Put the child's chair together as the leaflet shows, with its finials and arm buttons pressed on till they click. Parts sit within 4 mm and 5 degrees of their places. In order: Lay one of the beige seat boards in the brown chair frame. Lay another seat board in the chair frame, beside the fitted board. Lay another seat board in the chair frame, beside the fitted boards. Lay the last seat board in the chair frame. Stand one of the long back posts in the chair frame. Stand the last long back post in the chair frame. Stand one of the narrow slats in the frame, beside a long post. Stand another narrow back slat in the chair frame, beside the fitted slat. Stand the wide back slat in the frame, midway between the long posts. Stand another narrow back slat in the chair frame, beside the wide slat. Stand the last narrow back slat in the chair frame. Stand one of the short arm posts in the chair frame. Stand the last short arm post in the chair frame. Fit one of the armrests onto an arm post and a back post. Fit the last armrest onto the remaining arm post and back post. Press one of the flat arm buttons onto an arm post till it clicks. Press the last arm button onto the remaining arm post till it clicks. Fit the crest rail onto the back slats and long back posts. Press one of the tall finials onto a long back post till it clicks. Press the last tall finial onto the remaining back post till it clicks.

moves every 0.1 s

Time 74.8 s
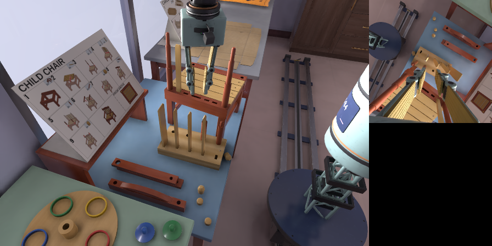C544 R513616411501600500400501498033e564424407

R510523480499518500500
R511523483499518500500
R509521488499516499500
R507519493499513499500
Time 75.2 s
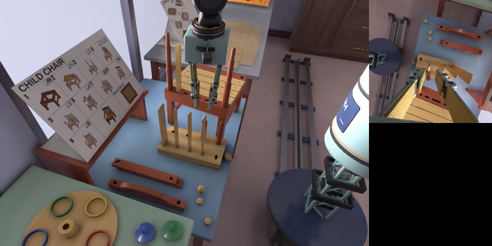C544 R517626405501600500403501523033e558430403

R506516496499509499500
R505513498500506499500
R501507500500503499500
hold
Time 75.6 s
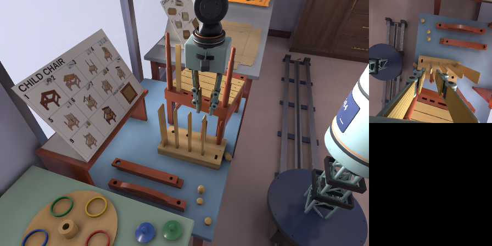C544 R519630404503600500405503531033e554434402

R500499500
hold
hold
hold
R500505500500500501493
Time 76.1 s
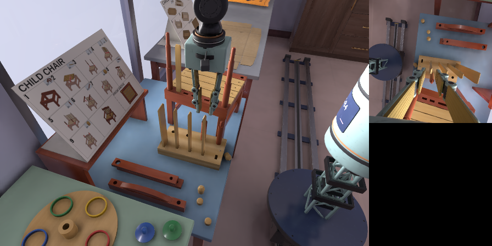C544 R519630404503600499405503531033e554434402

R500512500500501501490
R501521500
R500527500
R500527500
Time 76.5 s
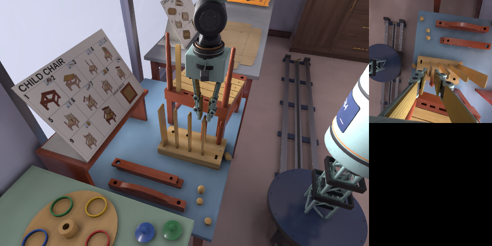C544 R519640404502600499405503532023e548440403

R500524500
R501518500
R501513500
R501506500
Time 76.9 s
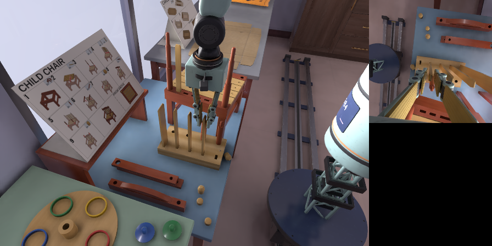C544 R519647404502600499405502532023e543447403

hold
hold
R500500500500500500477
hold
hold
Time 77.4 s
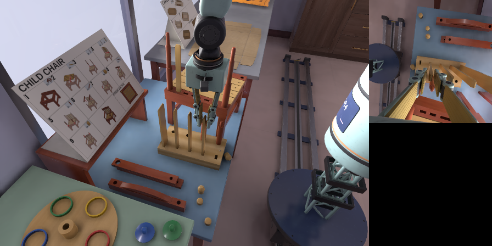C544 R519647404502600499405502532023e542447403

hold
hold
hold
hold
hold
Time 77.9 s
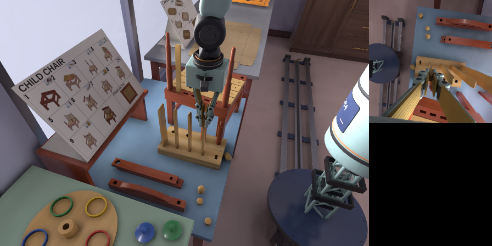C544 R519647404502600499405502532008e542447403

R500492500
R500483500
R500477500500499500500
R500476500500497500500
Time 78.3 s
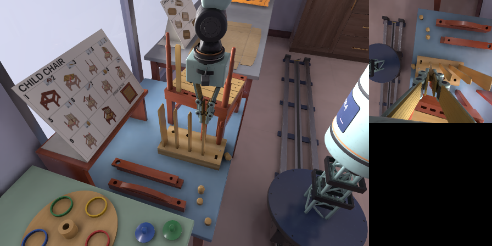C544 R519641404502600499405502531008e547442403

R499476501500492500500
R499476503499487500500
R499474506499483500500
R499470508500482500500
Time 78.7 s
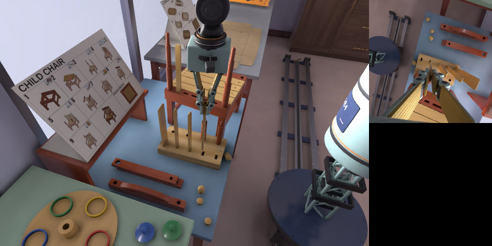C544 R519630405501600499401501514008e554434404

R499464510500482501500
R498462513500482501500
R497459515500481502500
R496456516501481503500
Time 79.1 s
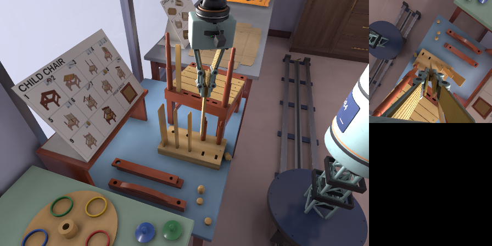C544 R518616410499600499401499489008e568422406

R495455519502482503500
R493457521502482503500
R491461524502482502500
R491466526503482502500
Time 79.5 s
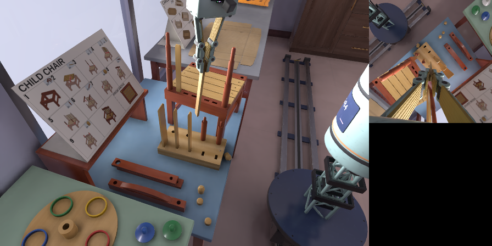C544 R515595419493600500409494458008e583411410

R490474528503482501500
R488480530503481500500
R487489532502481499500
R486496534502482498500
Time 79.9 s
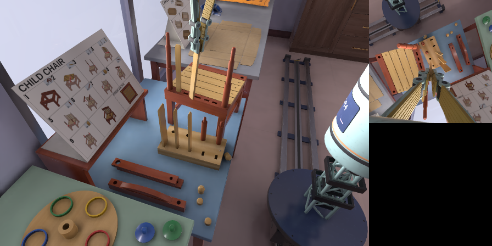C544 R511586432493600500425495434008e587409415

R485503535502482498500
R485508534502482498500
R487512532502484498500
R489515527502487498500
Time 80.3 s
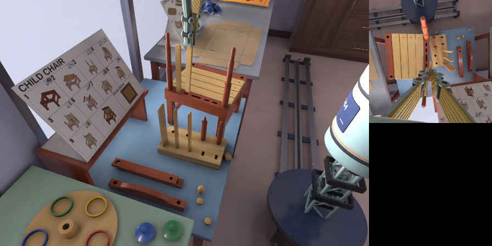C544 R504588446497600499445498417008e581415424

R492514519501490498500
R495511512501493499500
R498507506
hold
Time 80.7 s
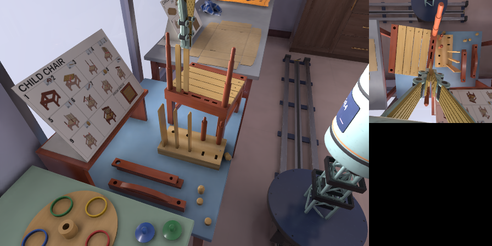C544 R502593453500600499454499411008e575420428

hold
hold
R500503500
R500507500
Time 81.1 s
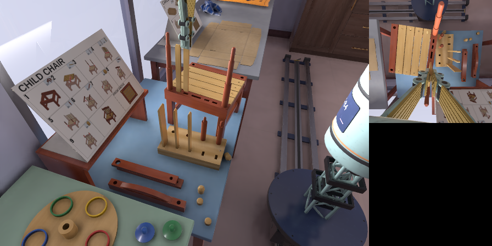C544 R502593452499600500454500411008e575419428

R499510500
R499510500
R500510500
R501511500
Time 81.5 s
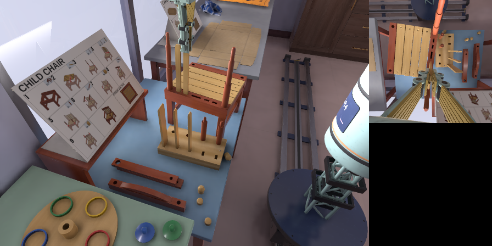C544 R502598452500600500454500411008e572422429

R500510500
R500510500
R500509500
R500509500
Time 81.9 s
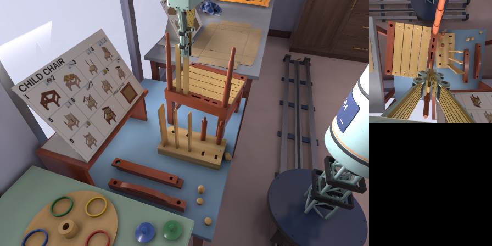C544 R502603453500600500454500411008e570424430

R500505499
hold
hold
R500501500
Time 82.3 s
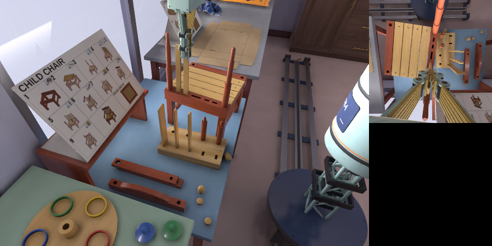C544 R502604452500600500454500411008e569425430

R500501500500500500510
R500501500500500500507
hold
hold
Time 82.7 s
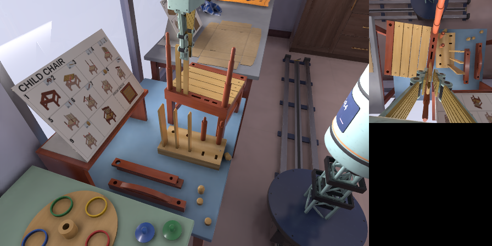C544 R502604452500600500454500411015e569425430

hold
hold
hold
hold
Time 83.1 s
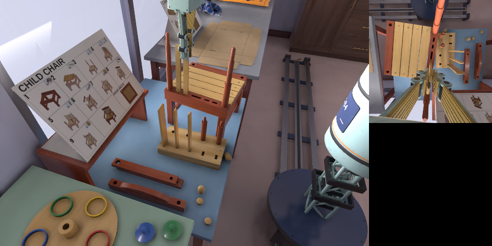C544 R502604452500600500454500411015e569425430

hold
R500492500500500500503
R500483500500500500509
R501471500
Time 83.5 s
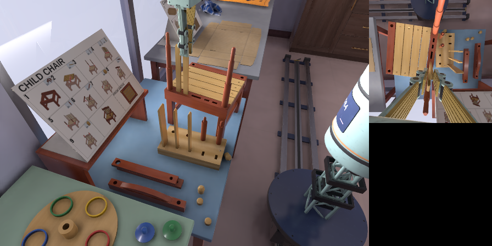C544 R502599452499600500454500411024e571423429

R500466500500501500500
R498471498500508500500
R496482496500515499500
R493490492500518499500
